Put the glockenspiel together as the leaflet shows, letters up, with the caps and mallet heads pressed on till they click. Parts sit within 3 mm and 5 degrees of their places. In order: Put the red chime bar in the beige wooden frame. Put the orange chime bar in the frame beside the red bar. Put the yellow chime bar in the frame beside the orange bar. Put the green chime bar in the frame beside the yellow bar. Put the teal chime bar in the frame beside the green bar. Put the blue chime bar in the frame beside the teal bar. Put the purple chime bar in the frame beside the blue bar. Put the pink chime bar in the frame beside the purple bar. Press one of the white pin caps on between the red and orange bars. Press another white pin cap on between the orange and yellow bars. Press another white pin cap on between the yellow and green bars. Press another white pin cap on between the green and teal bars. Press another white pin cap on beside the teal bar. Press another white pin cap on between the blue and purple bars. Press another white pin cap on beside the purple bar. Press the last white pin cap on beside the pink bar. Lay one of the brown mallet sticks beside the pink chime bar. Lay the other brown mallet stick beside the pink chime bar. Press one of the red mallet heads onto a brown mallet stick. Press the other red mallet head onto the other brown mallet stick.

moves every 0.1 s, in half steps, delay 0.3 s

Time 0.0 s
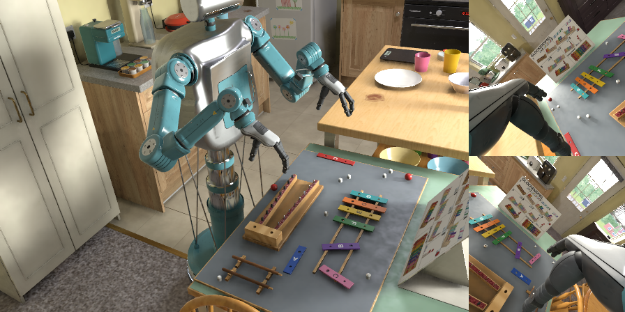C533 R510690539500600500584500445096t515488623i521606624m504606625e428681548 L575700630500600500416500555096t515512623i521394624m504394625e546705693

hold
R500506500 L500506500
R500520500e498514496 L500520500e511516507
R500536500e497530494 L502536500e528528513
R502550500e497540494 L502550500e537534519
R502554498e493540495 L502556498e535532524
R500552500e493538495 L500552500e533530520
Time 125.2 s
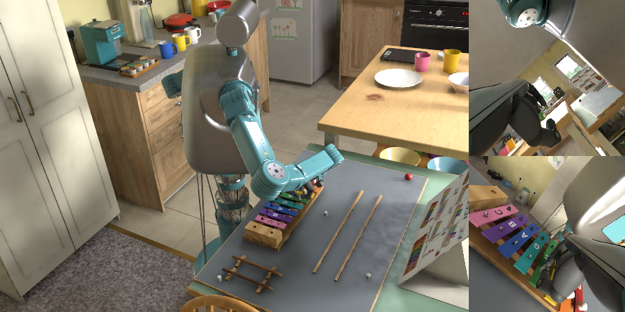C533 R537759580500600501415499553002t517534606i518558607m506544566e510696524 L508728732561564454449577539019t516477606i517429608m507456574e418702720

R500500500
R500496500t502512494i503487493
hold
Rt502513493i503486491m500500499
hold
Rt502514492i503485490m500500499
Rt500508496i501492495
R500500500t499500500i499500500m500500501
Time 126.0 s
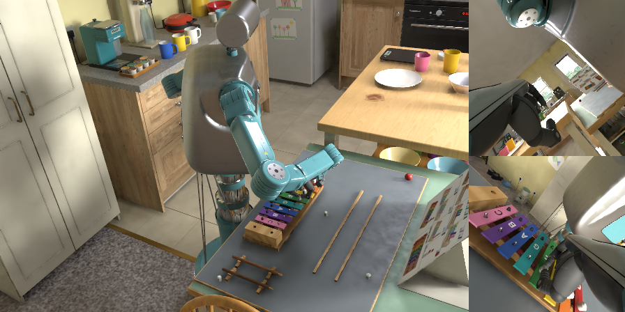C533 R537759580500600501415499553002t517534606i519557608m506545564e510696524 L508728732561564454449577539019t516477606i517429608m507456574e418702720

Rt500499500i500501500m500500501
R500500500t501498500i500502500
R502494500t501497501i500502500
R504482498500498500500t500497500i499503500
R521476487500486500500t499494500i499508500m500499504
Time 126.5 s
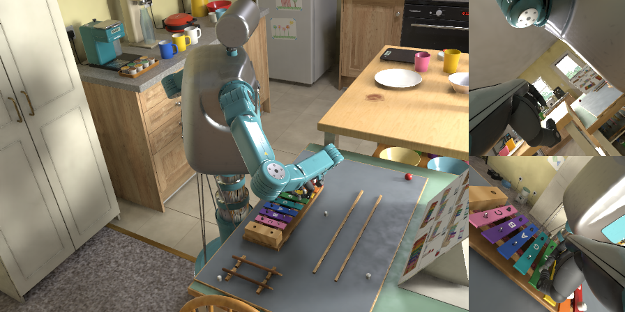C533 R537759580500600501415499553003t517533606i518558608m506545564e510696524 L508728732561564454449577539019t516477606i517429608m507456574e418702720

R545478474500468500500t499496500m500500506
R570486461500454500500t500498500m500499507
R587494453498442498500m500500505e571506535
R579504456498446498500m500500503e570490529
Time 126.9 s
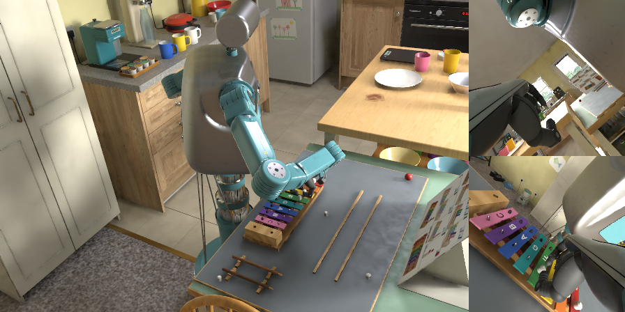C533 R539756579500600501413500549009t517529607i518562608m506544566e511695524 L508728732561564454449577539019t516477606i517429608m507456574e418702720

R554512469498464500500m500500502e549488520
R528520484498480500500e526492511
R511520495e513494504
R502514498e504496501
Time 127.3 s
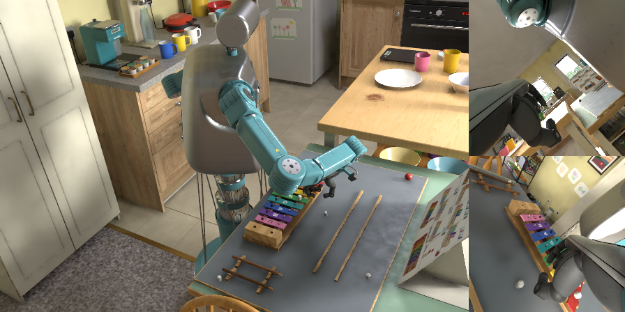C533 R555754570500600501401500514013t517527607i517567608m506544573e524697530 L508728732561564454449576539019t516477606i517429608m507456574e418702720

hold
R500502500
hold
hold
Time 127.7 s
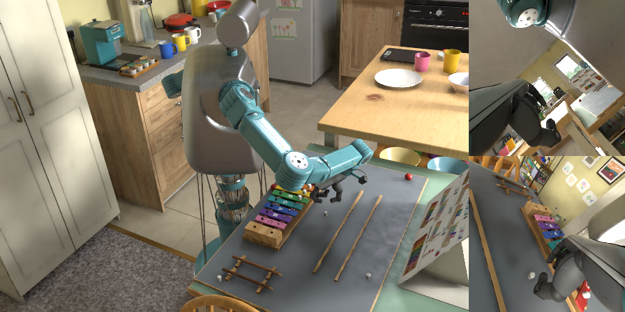C533 R559758568500600500400500505013t517527607i517567608m506544574e528696532 L508728732561564454449577539019t516477606i517429608m507456574e418702720

R500510500
R500522500
R498536500
R498546500
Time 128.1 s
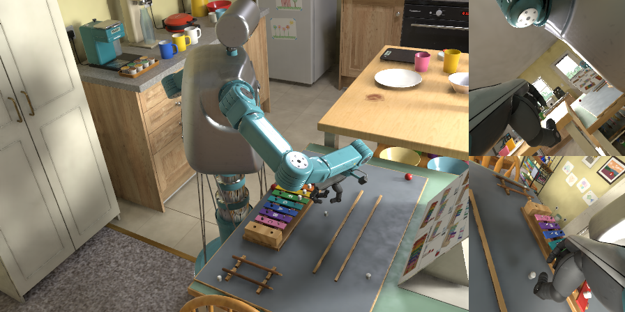C533 R559758568500600500400500506013t517527607i517567608m506544574e528696532 L508728732561564454449577539019t516477606i517429608m507456574e418702720

R500544500
R500534500
R500522500
R500510500
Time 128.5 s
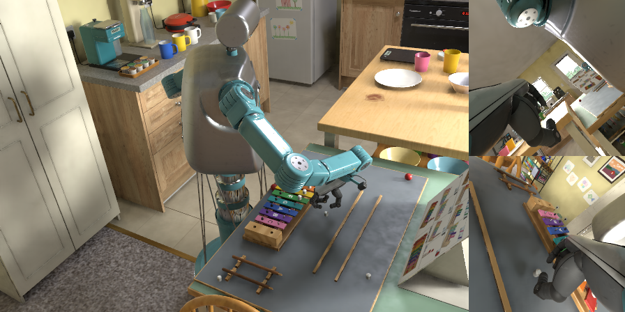C533 R558765568500600500400500506013t517527607i517567608m506544574e528698534 L508728732561564454449577539019t516477606i517429608m507456574e418702720

R500504500
hold
hold
hold
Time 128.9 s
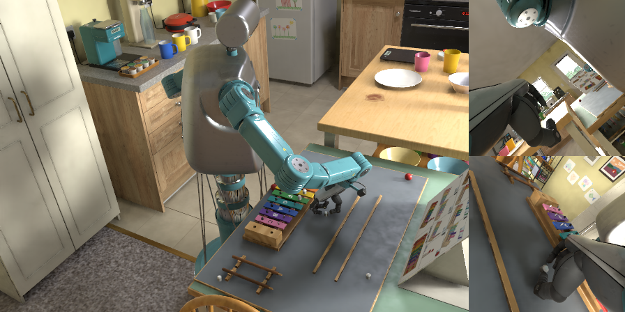C533 R558770568500600500400500506013t517527607i517567608m506544574e528701535 L508728732561564454449577539019t516477606i517429608m507456574e418702720

Rt500505500i500494500
hold
Ri501494500
Ri501494500
Rt500501500i501494500
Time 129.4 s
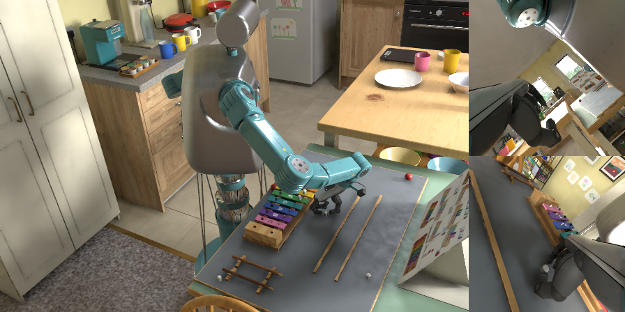C533 R558770568500600500400500506010t517529607i517564608m506544574e528701535 L508728732561564454449577539019t516477606i517429608m507456574e418702720

Rt500502500i500494500
Rt500500499i500498498
Rt501503498i501496497m500500498
Rt501506496i501494495m500500497
